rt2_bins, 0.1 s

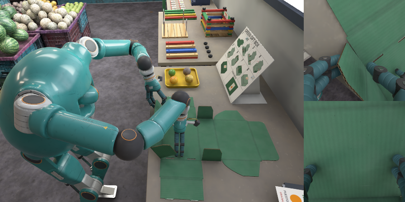R 543 -36 16, 0 0 -100, 5 -100 0, 126, tips 0 -74 145, 12 72 146, -12 72 146. L 434 172 45, 30 -19 -94, 79 -49 35, 40, tips 0 29 145, 12 -28 147, -12 -28 147. Base. Camera 535 -711 790, -12 77 -63, 99 12 -4

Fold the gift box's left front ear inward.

0 128 128 128 128 128 128 25 128 128 128 128 128 128 128 128 128 135 128 131 128 130 115 175 128 128 128 128 128 128 128 128 128 128 128 128
